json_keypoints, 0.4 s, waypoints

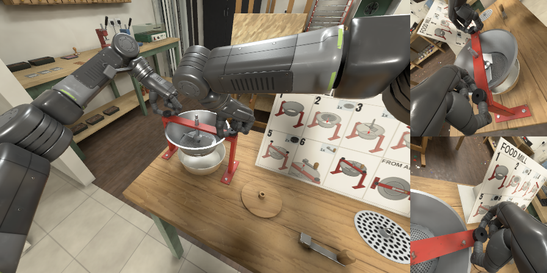R 519 -2 986, 0 0 -100, 53 -85 0, 10, tips 14 29 107, 18 64 108, 7 45 63, -10 43 55, -22 42 51. L 598 215 987, -1 -2 -100, 9 100 -2, 10, tips 23 -30 106, 17 -65 107, 6 -45 63, -10 -43 56, -22 -41 51. Base. Camera 162 16 1281, 75 13 -65, 15 -99 -2
{"right": {"points": [519.2, -1.8, 1106.4, 511.0, 10.8, 986.4, 527.1, -15.0, 986.4], "thumb": [13.8, 29.1, 106.7], "index": [17.7, 64.3, 108.1], "middle": [6.5, 44.6, 62.5], "ring": [-10.2, 42.8, 55.5], "little": [-22.0, 41.6, 50.6]}, "left": {"points": [599.5, 217.8, 1106.5, 599.6, 230.4, 986.2, 596.9, 200.2, 986.9], "thumb": [22.5, -29.7, 106.2], "index": [17.5, -65.3, 107.3], "middle": [6.0, -44.6, 63.2], "ring": [-10.4, -42.7, 55.9], "little": [-21.9, -41.4, 51.1]}, "base": [0.0, 0.0, 0.000]}

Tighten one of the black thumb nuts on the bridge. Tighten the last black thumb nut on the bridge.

{"right": {"points": [519.1, -2.4, 1106.0, 509.1, 12.7, 986.0, 528.3, -18.4, 986.1], "thumb": [13.4, 24.0, 105.5], "index": [16.6, 68.3, 107.1], "middle": [6.5, 44.6, 62.4], "ring": [-10.7, 42.4, 55.7], "little": [-21.6, 41.5, 50.5]}, "left": {"points": [599.0, 217.3, 1106.8, 599.6, 233.4, 986.5, 596.6, 197.6, 987.1], "thumb": [22.5, -25.5, 106.2], "index": [16.3, -69.7, 107.1], "middle": [6.0, -44.6, 63.1], "ring": [-10.6, -43.0, 55.7], "little": [-21.3, -40.7, 51.1]}, "base": [-0.1, -0.1, 0.000]}
